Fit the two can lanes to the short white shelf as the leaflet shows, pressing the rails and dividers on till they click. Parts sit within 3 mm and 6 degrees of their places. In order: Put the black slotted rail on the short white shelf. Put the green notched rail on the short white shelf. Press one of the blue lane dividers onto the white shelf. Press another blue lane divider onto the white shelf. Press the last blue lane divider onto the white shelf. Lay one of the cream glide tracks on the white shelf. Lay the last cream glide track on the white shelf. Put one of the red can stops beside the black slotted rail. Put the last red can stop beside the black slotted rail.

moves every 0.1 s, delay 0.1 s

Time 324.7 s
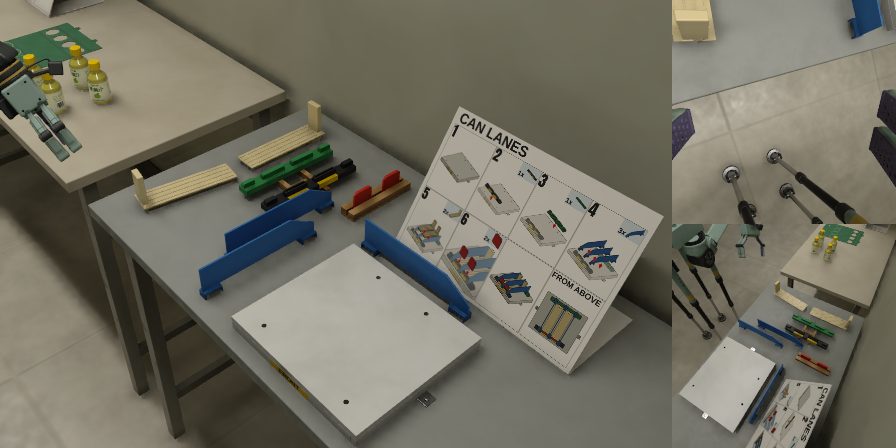C540 R380687523551585485537463415120e270677514

hold
B504498499
B513493496
B526487492
B539480488
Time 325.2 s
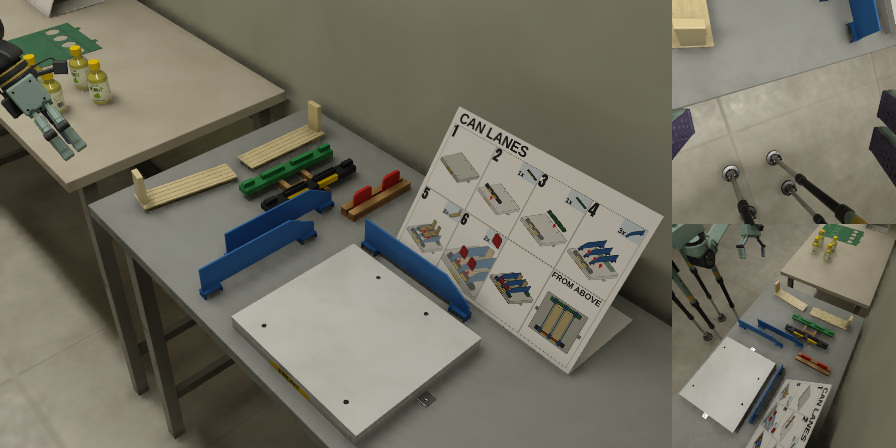C540 R384687524552584485536463415120e273677515

B548475485
B552473484
B554472484
B551474485
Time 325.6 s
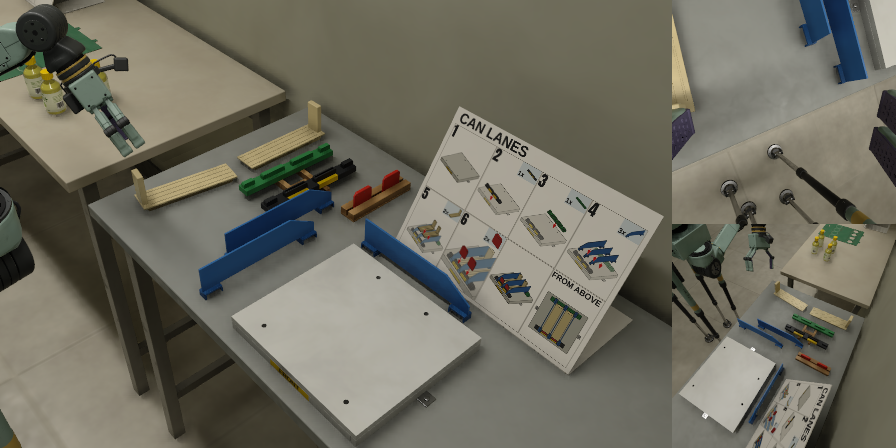C540 R411687527551585483532463413120e298677523

B544477487
B534482489
B523488493
B510495497
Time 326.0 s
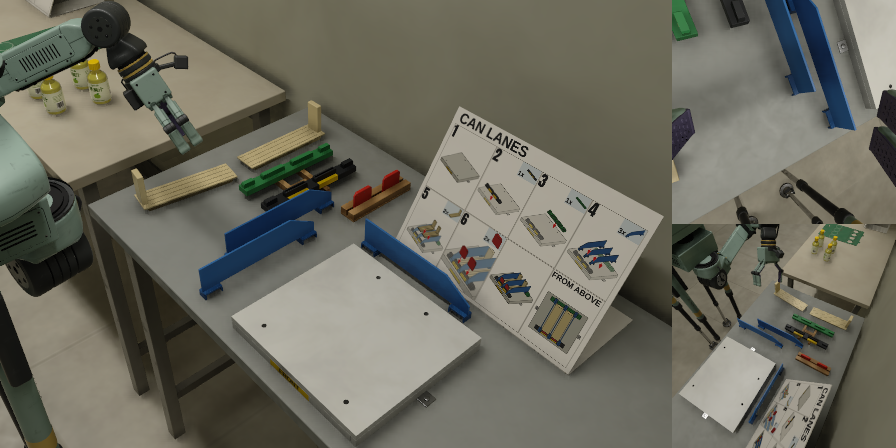C540 R435687529550585481529463412120e323677530

hold
hold
hold
hold
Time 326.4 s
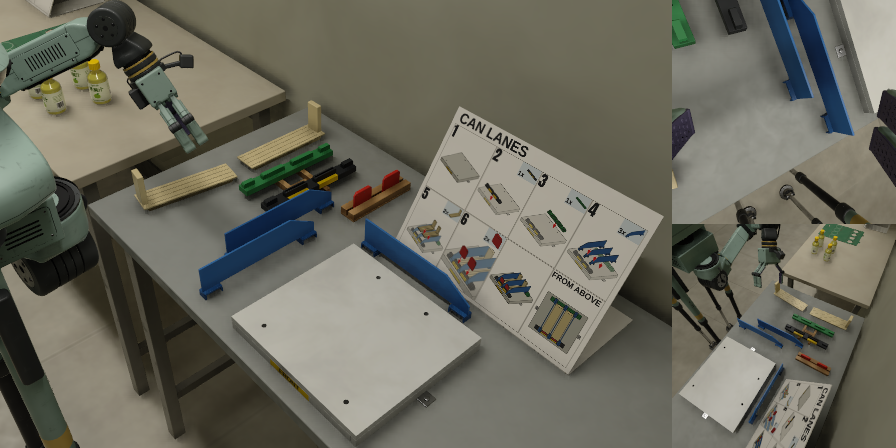C540 R435687529550585481529463412120e326677531

hold
hold
R512500506502498501460
R524500514505495502460
R535501520507492503460
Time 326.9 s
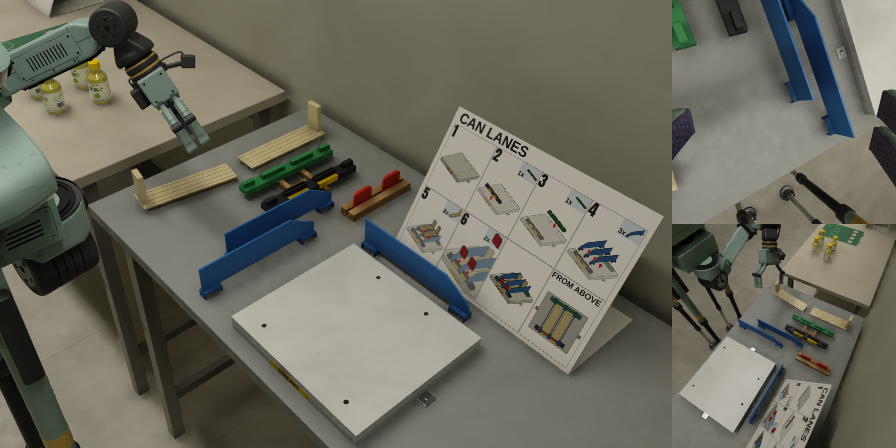C540 R437687531550585482530464412119e327676531

R542500523508491504460
R546500525509490505460e545476520
R547500526510490505460e554493529
R546502527509490504464e557503530
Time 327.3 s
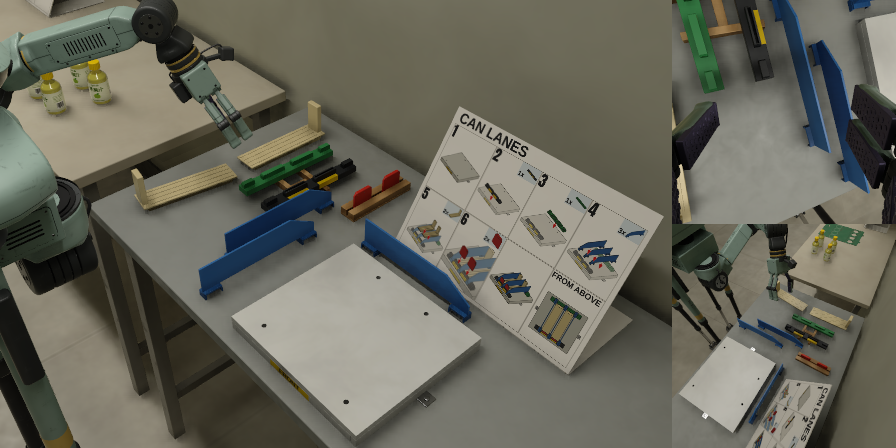C540 R455687540545589497543476413088e342664537

R546504526509490504500e558505525
R545510525509490505500e558505520
R544517524508490506500e555505515
R537527521507491505500e543504509
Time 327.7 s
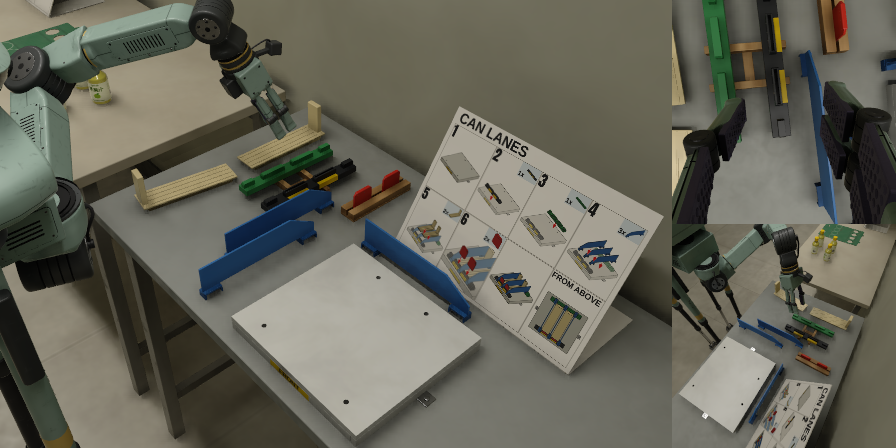C540 R474689551537592514556490418052e367665548

R529535516506494503500
R517534510504496502500
R508529505
R502516501
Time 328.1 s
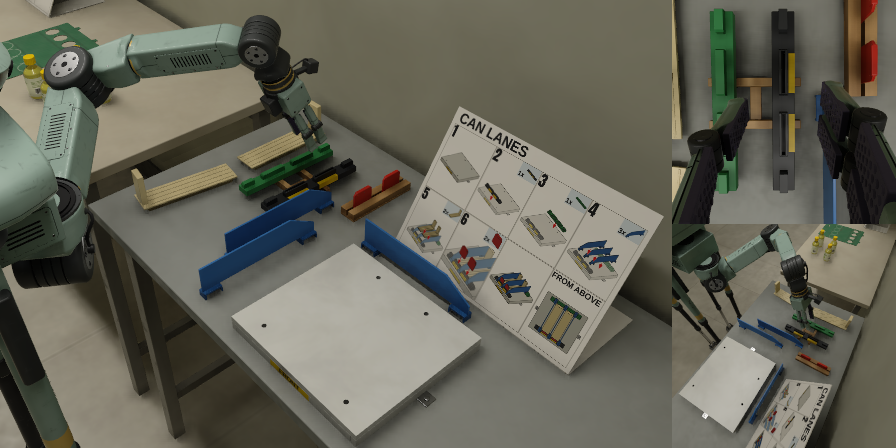C540 R487702558530592524564500423052e381667551

R500506500
hold
hold
R500508500
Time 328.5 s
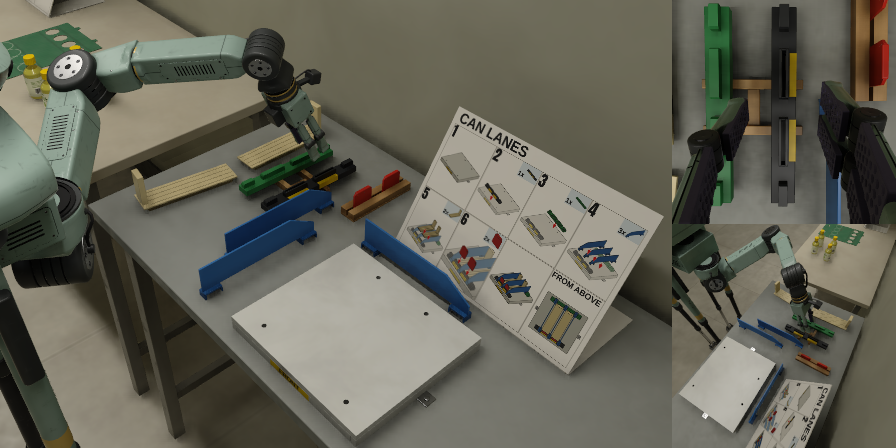C540 R487706558530592525565500424052e381669552

R500517500
R500525501
R500529501501500500500
R500530500
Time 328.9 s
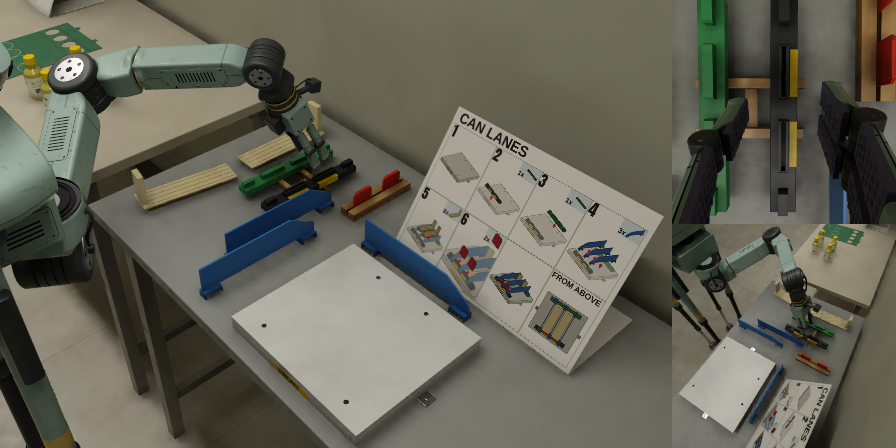C540 R487713558530592525565500424052e381672553

R500530499
R500526500
R500521500
R500515500
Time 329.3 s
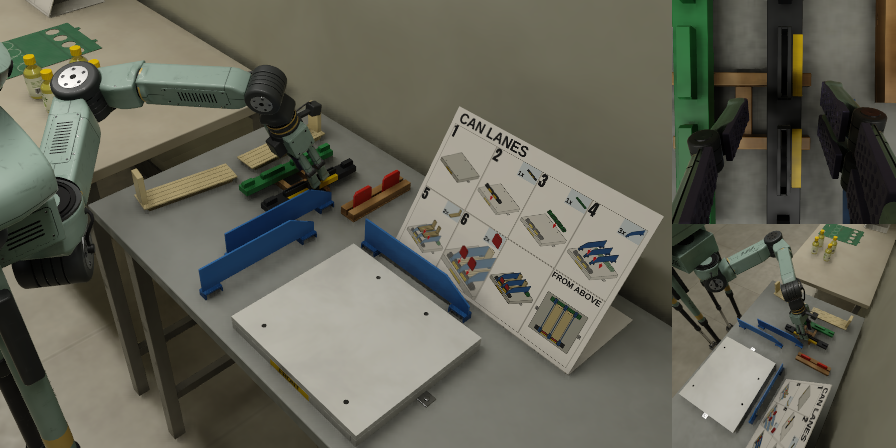C540 R487725558530592526565501424052e380677554

R500511500
R500506500
hold
hold
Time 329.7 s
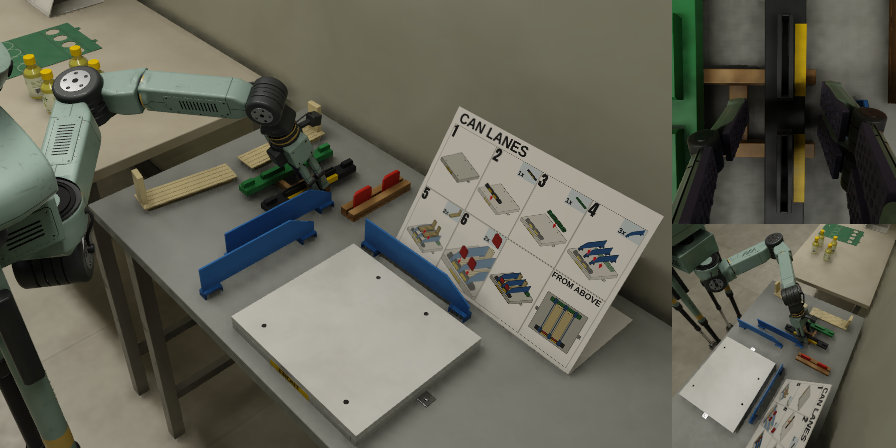C540 R487730558530592526565501424052e380679555

R500499500500500500467
hold
hold
hold
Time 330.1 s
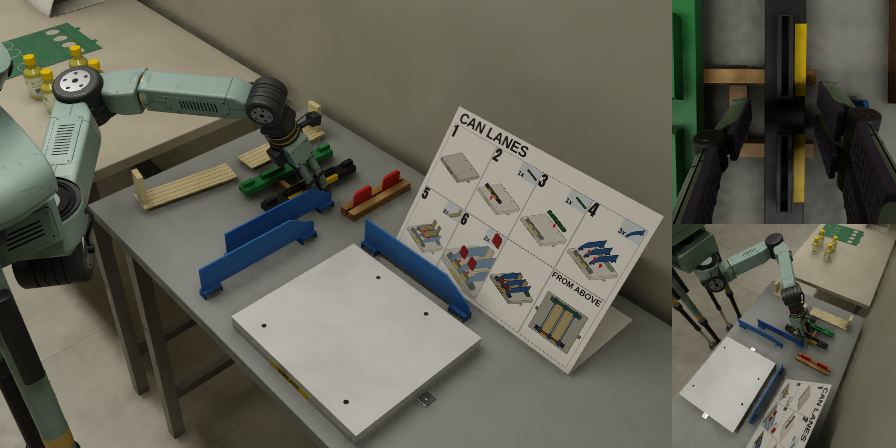C540 R487730558530592526565501424044e380679555

hold
hold
hold
hold
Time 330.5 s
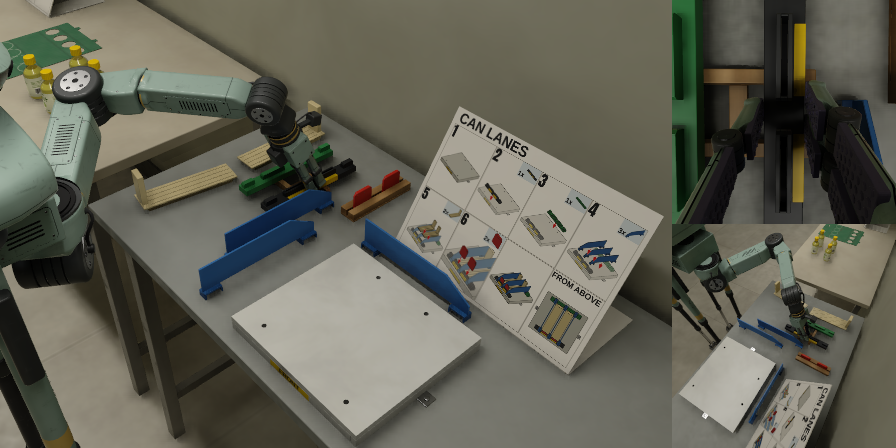C540 R487730558530592526565501424030e380679555

hold
hold
hold
hold
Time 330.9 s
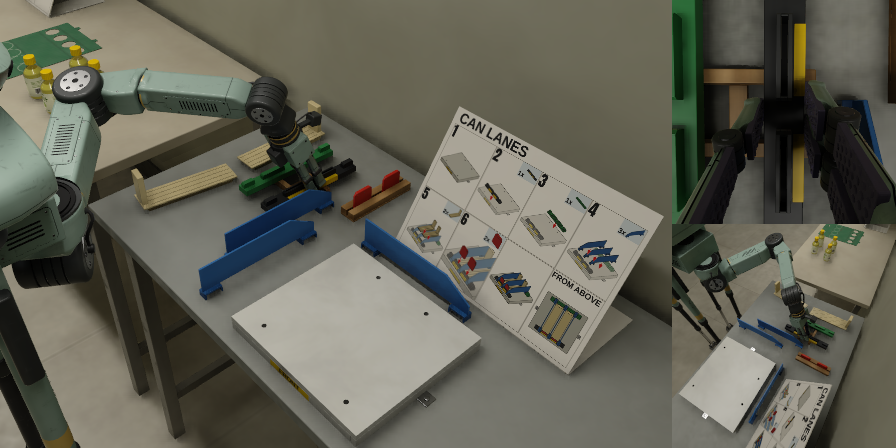C540 R487730558530592526565501424029e380679555

R500487499
R500473497500501500500
R500461489500504500500
R500459479500508500500
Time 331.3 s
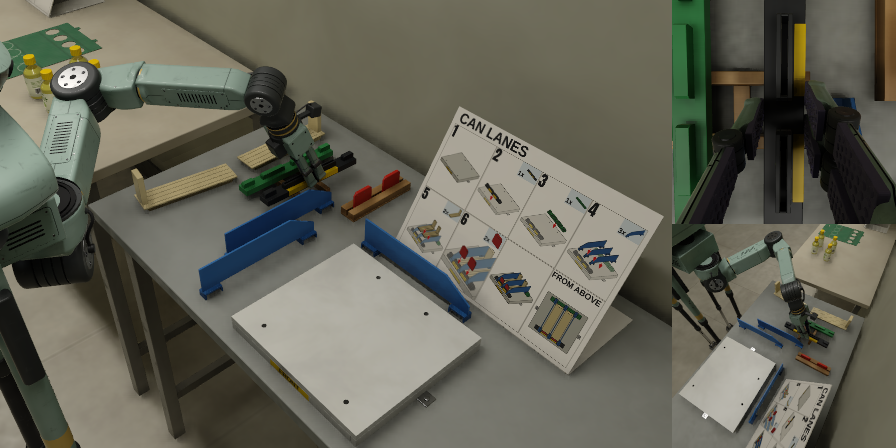C540 R487722557530592525563500423029e380677554

R500464467500513500500
R501472457500516500500
R501481453500517500500
R501487451500518500500
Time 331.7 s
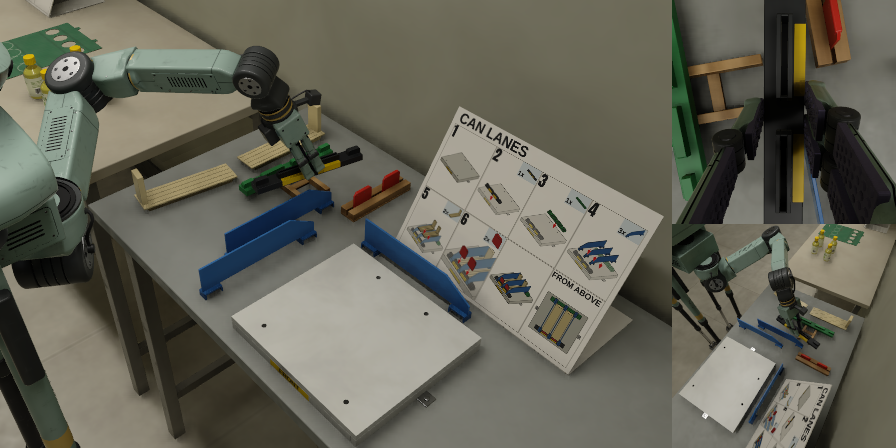C540 R487708542535592519547501412029e380670552

R501491450499519500500
R501494450499519500500e513504502
R501496450499519500500
R501498451500518500500
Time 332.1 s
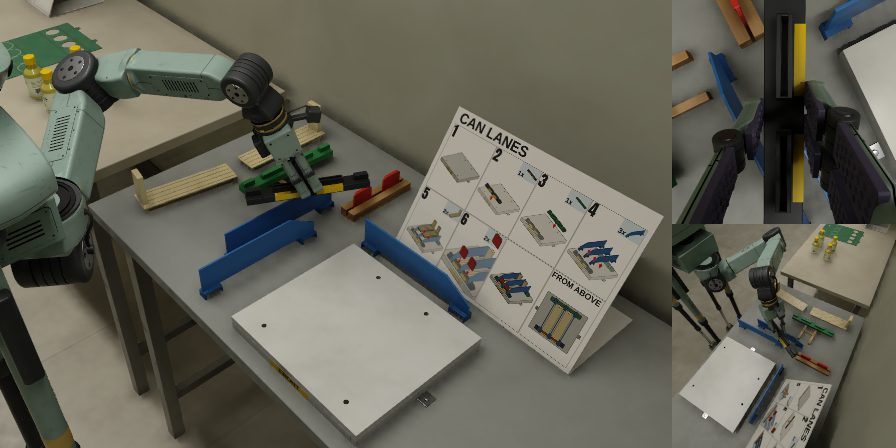C540 R487705523538592510525500403029e384670552

R501499450500518500500
R501499451500518500500
R500500450499519500500
R501500450499519500500
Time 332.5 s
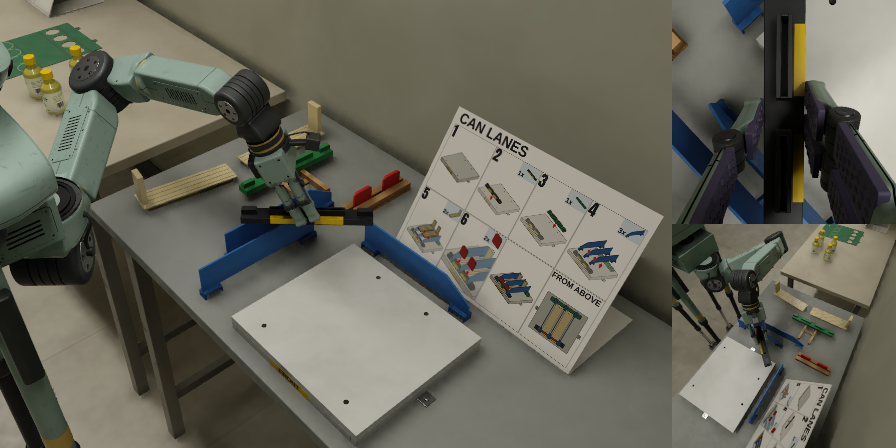C540 R488704499540592499494501400029e392670552

R501500451499518500500
R500500450500519500500
R500501450500519500500
R500502450500518500500
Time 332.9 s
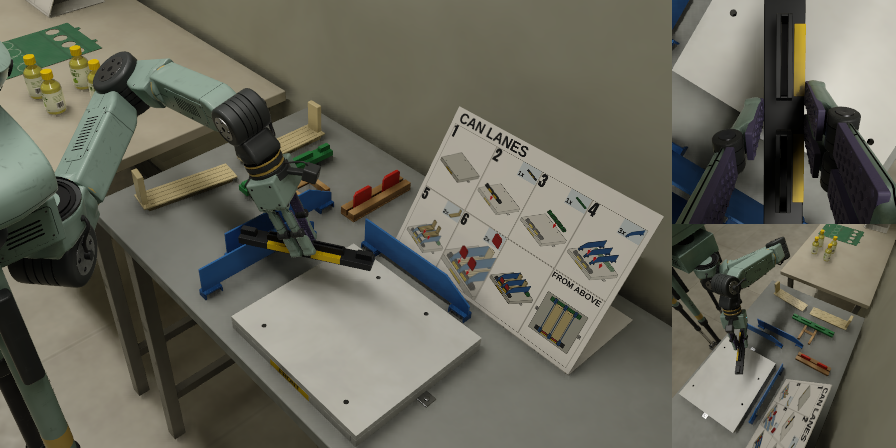C540 R488704480538592489470501404029e403669550

R500504451499518500500
R500505452499518500500e537505488
R501507450499519500500
R501510451500519500500
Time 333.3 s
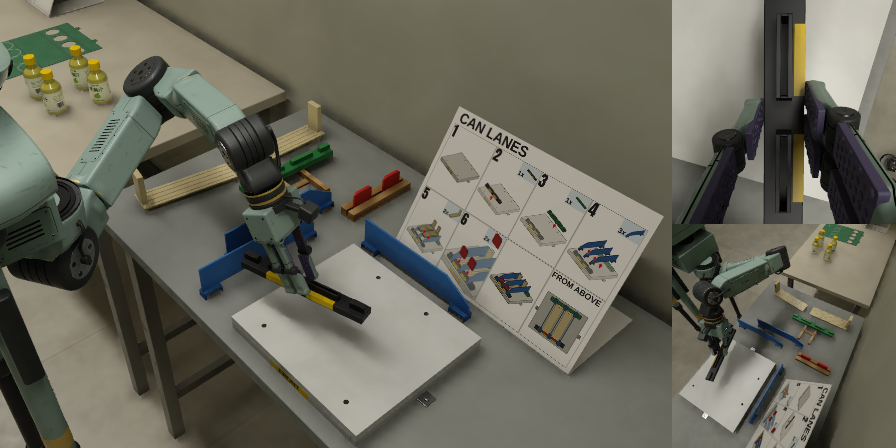C540 R488706456532592478443501418029e418669545

R500517456500517500500
R500523464499513500500
R500524478499508500500
R499521492
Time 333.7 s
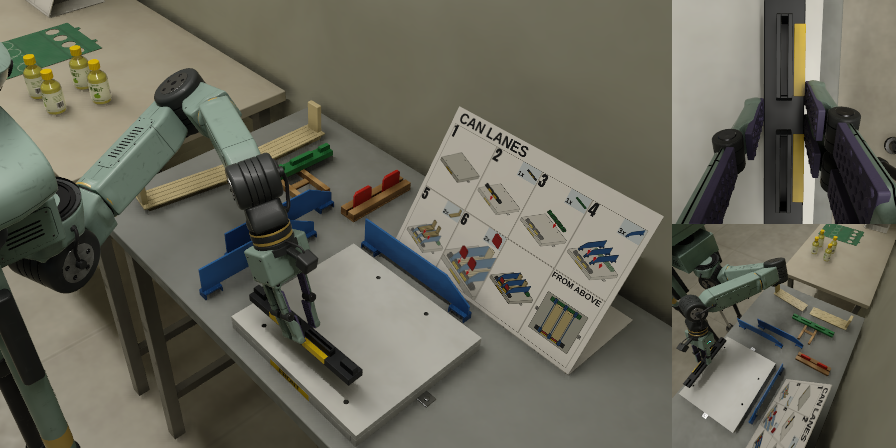C540 R488714439526592471426500433029e433671538

R499512500
hold
hold
hold
R500504501
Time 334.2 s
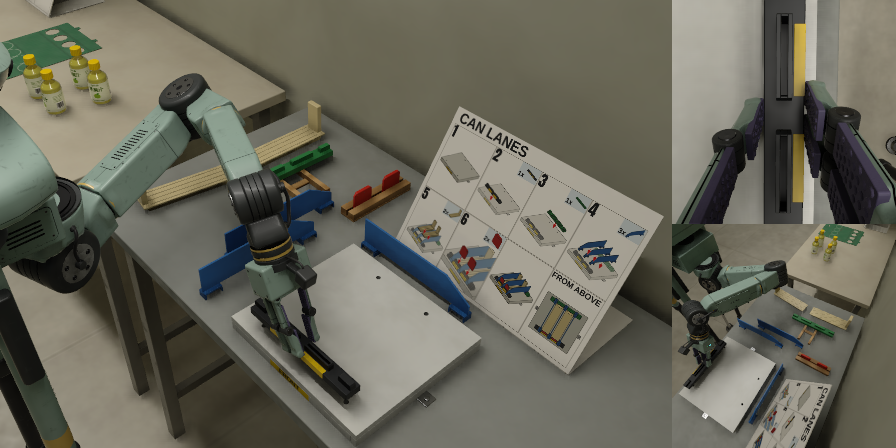C540 R487719438526592471425500434029e435674538

R500509500
R500511500
R500510500
R500510500
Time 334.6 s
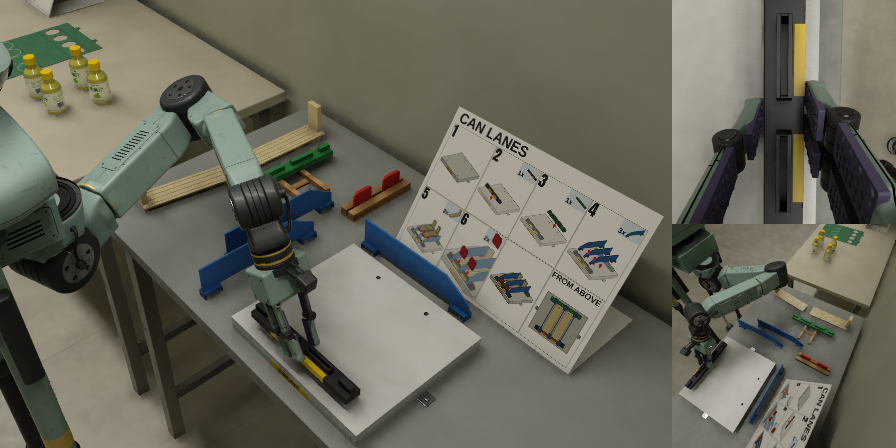C540 R487722438526592471425500434029e435675538

R500509500
R499505500
R500502501
hold
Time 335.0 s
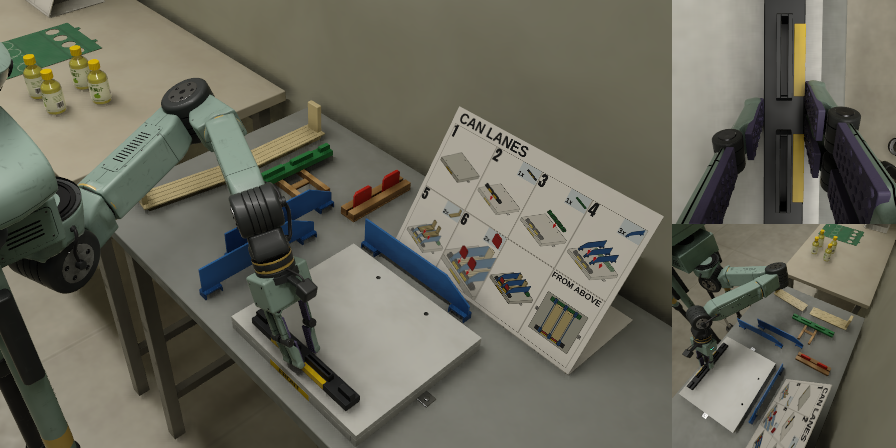C540 R487725438526592471425500434029e435676539

hold
R500502500
R500505500
R500507501
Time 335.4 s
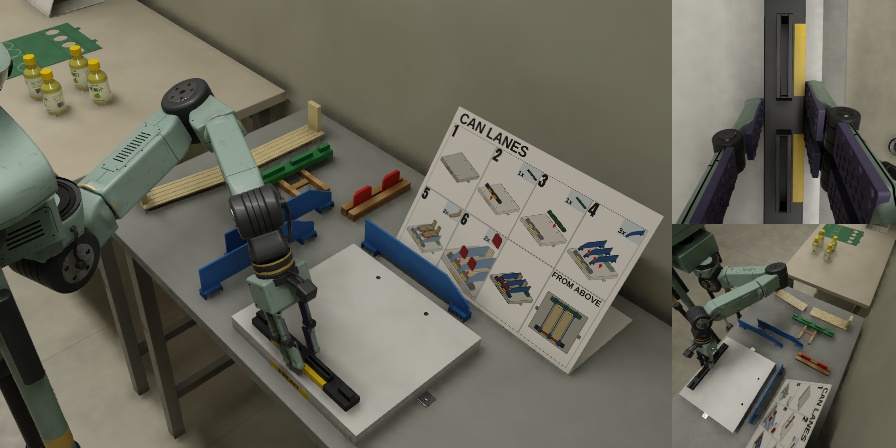C540 R487726438526592471425500434029e435677539

R500510501500500500500
R500512501
R500515501
hold
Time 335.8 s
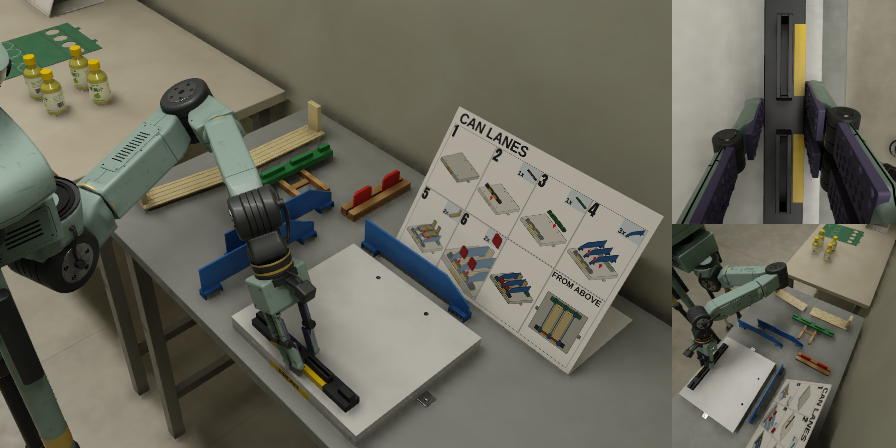C540 R487726438527592470425500434029e435677539

hold
R501511501
R501506501
R500502501
R500499501
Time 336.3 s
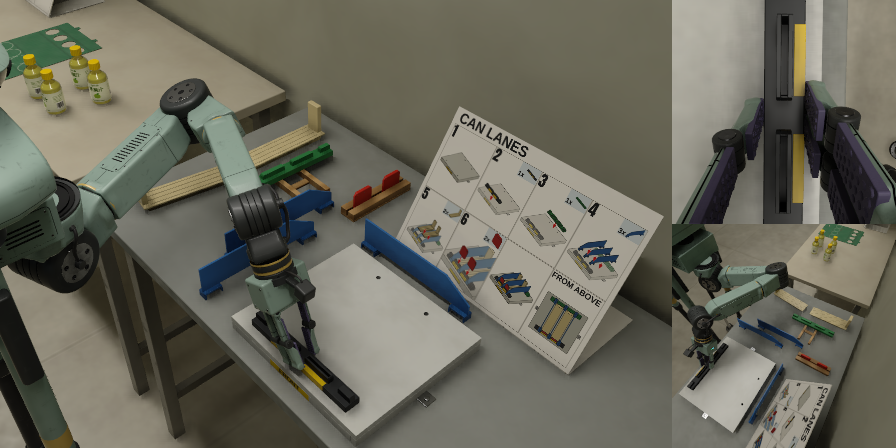C540 R487726438527591470425500434029e435677539

R500498501
hold
hold
R500499501
R501500501501501500515
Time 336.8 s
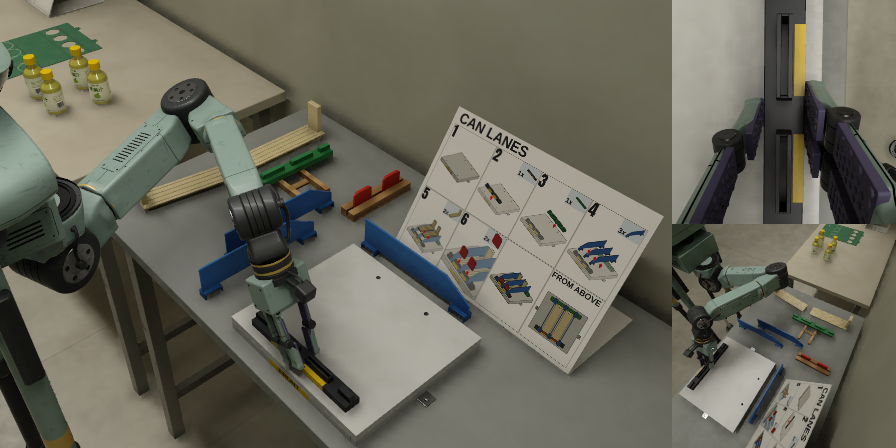C540 R487726438527592470425500434029e435677539

hold
hold
hold
hold
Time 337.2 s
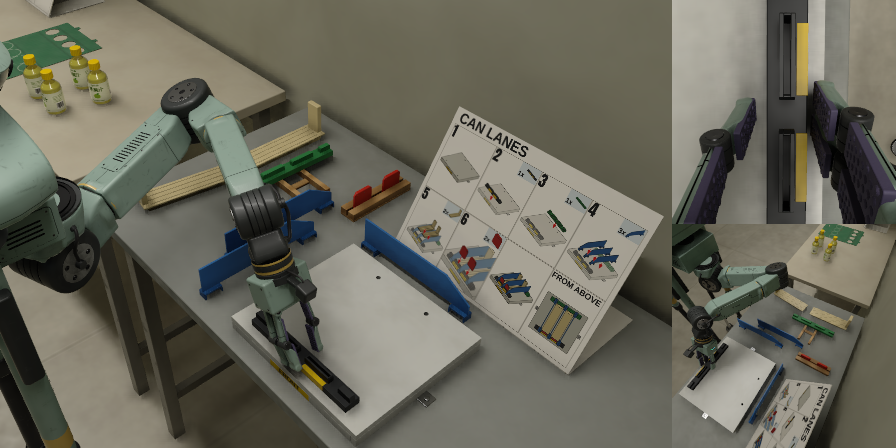C540 R488726438527592471425501434045e435677539

hold
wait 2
R499486500
R499472504500498500500
R498465518500494500500
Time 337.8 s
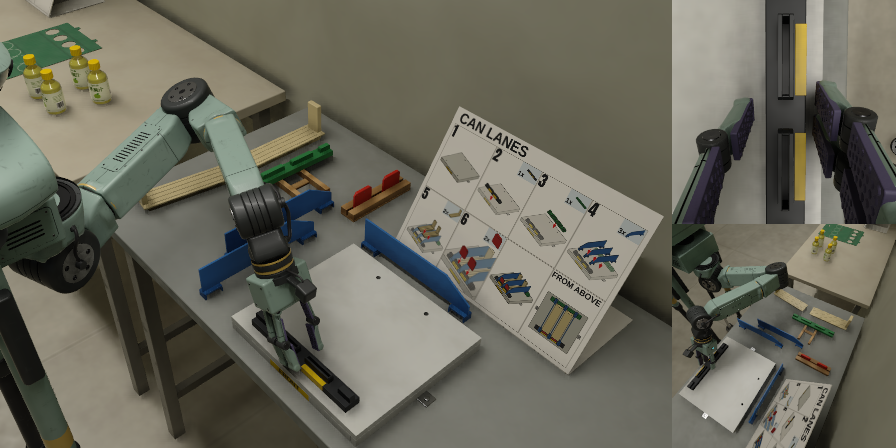C540 R487724438527592471425501434044e435676539

R497467532500489501508
R496473545500485501500
R495481552500483500500e458500520
R494489556500482500500
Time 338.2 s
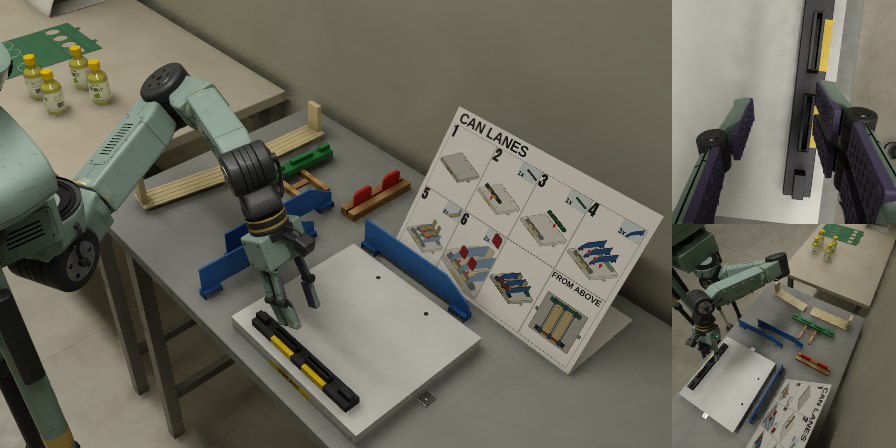C540 R486710450530592475435500424044e424671543

R495493556500482501500
R495496557500481501500
R494497556501481500500
R494499557501481500500
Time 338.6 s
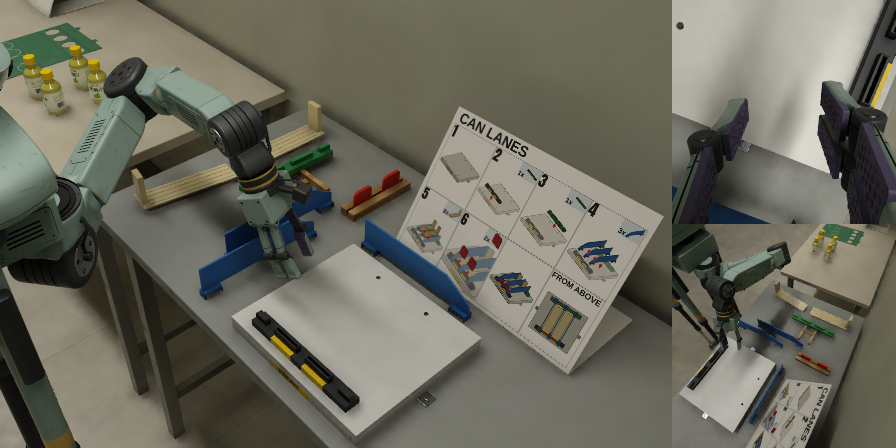C540 R484707474536592483457500410052e405673551

R494500556500481500500
R495500556500481500500
R495500556501481500500
R494500557501481501500
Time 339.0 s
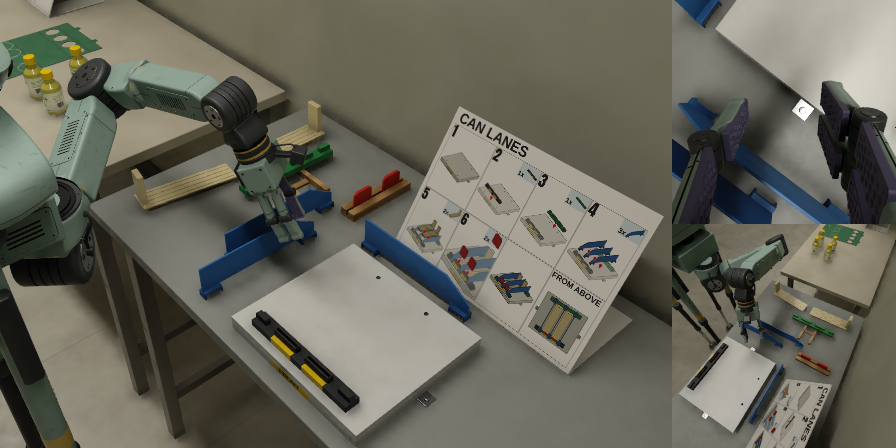C540 R482706498539592493484500401052e388675554

R494500556501481501500e475504500
R494500556501481500500e477504499
R494500557500481500500
R494500557500481500500
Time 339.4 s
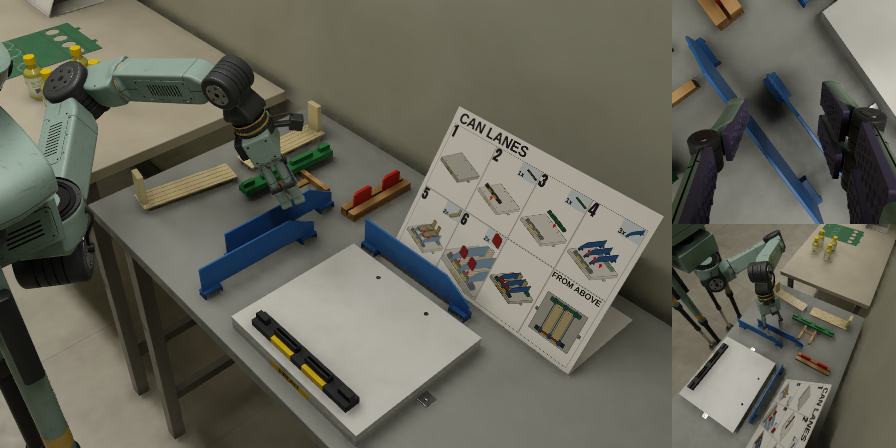C540 R480706522539592505512500401052e376676554

R494500556501482500500
R494500557501481500500
R494500557501481500500
R494500555501482500500
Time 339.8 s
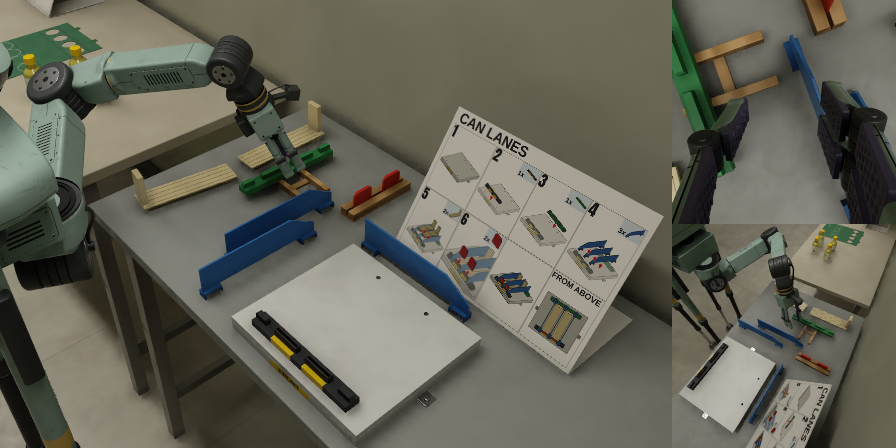C540 R477706547536592515538499408052e370676553

R494500553501482500500
R495500544501485500500
R497500532500489500500
R499500517501494500500
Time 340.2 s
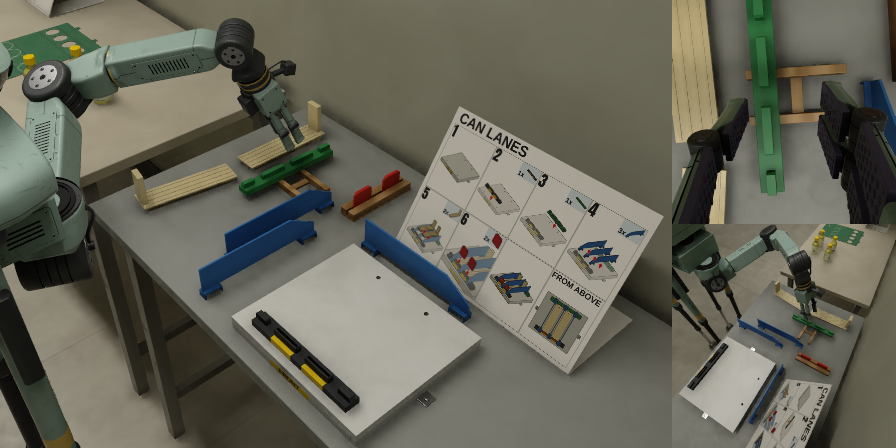C540 R475706569531592523560500420052e368675552

R500500505
hold
R500499499500500500500
hold
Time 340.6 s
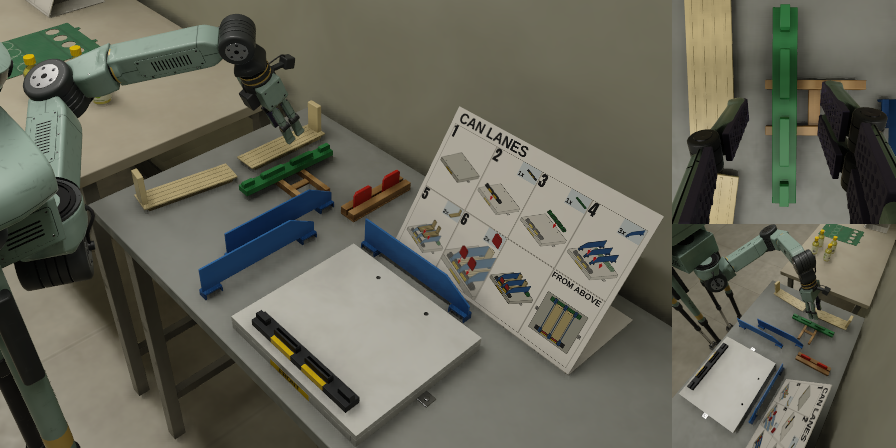C540 R474706573530592525564500424052e369674552

R500501500
R501509500
R501517500
R501525500
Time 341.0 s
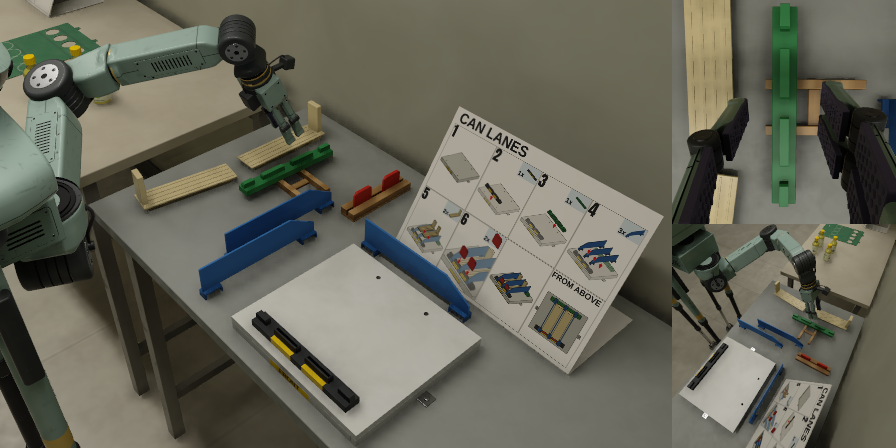C540 R474706573530592525564500424052e369675552

R500529500
R500531500
R500529500
R500526500
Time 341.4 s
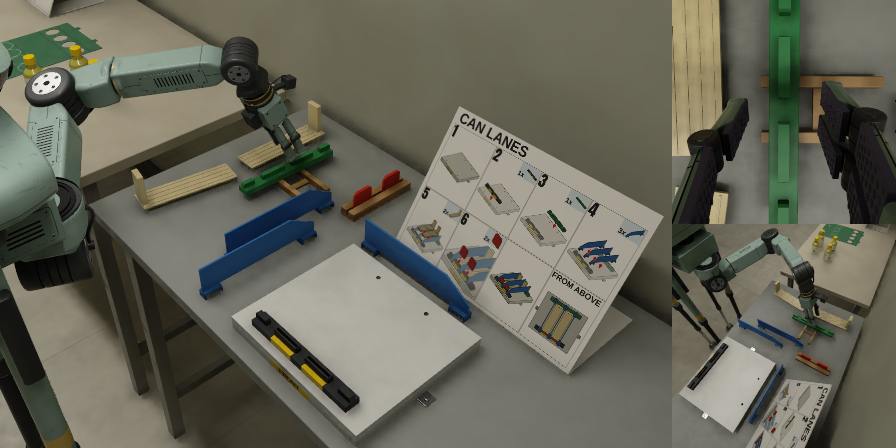C540 R475719573530592525564500424052e368680553

R500521499
R499515500
R499510500
R500506500
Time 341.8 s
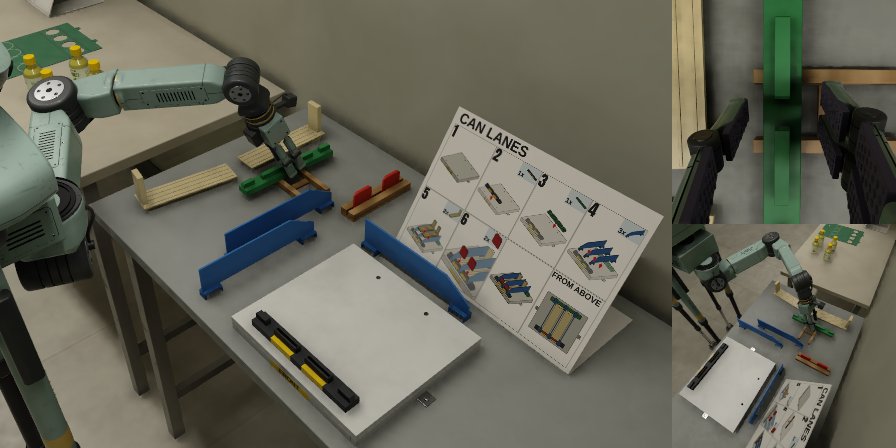C540 R475728573530592525564500424052e367684554

hold
hold
R500499500500500500467
hold
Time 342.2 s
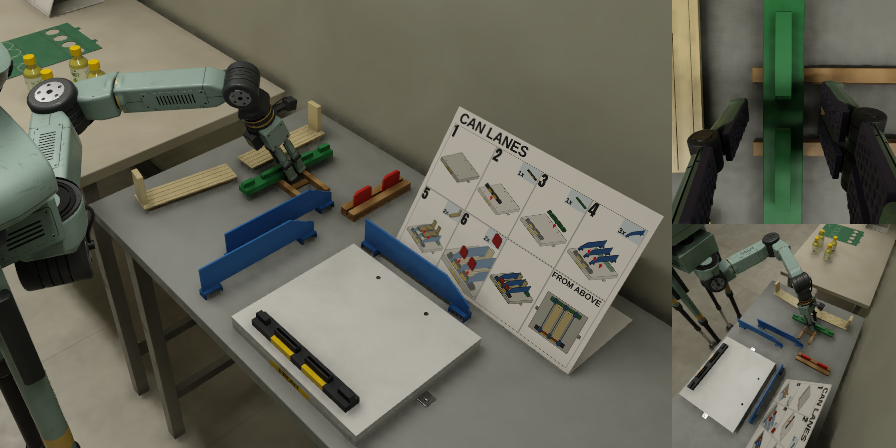C540 R475730573530592525564500424052e367685554

R500500500
hold
hold
hold
hold
